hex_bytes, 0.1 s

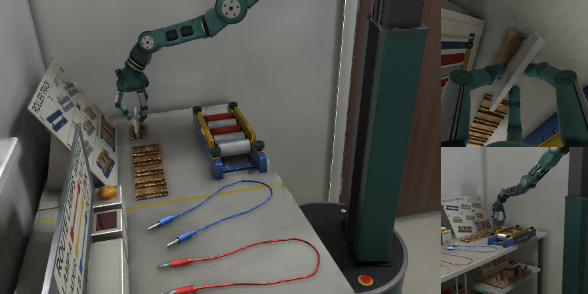R -295 541 1282, 0 100 0, 99 0 15, 33, tips 0 -25 153, 21 12 152, -21 12 152. Base. Camera 603, -2 46 89, 100 5 0

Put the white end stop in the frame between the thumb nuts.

800800800800800800C6B800800800800800800800800800800800800
